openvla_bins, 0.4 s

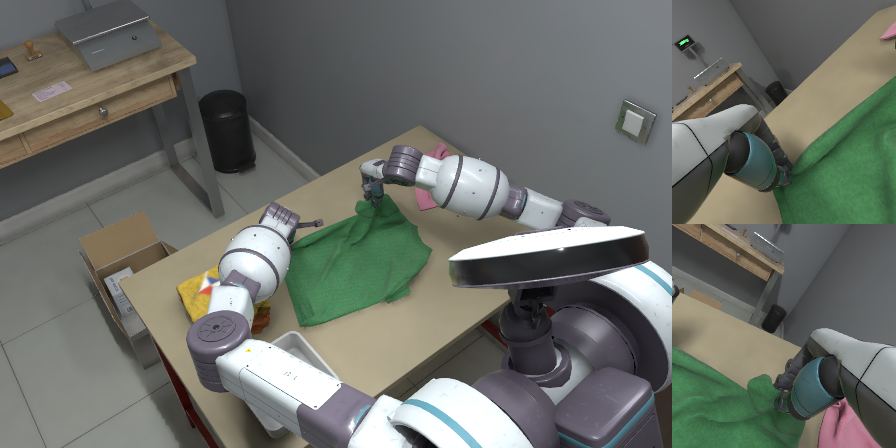R 104 -72 1754, 1 65 76, -39 -70 60, 0, tips 20 45 154, 33 60 154, 6 61 154. L -139 56 1764, 5 66 75, 27 71 -65, 0, tips 19 -47 154, 26 -62 155, 6 -61 155. Base. Camera 1307, -5 -71 -70

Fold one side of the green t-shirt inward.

123 129 138 132 128 128 0 128 128 128 128 128 128 128 128 128 113 131 122 133 113 117 0 128 128 128 128 128 128 128 128 128 128 128 128
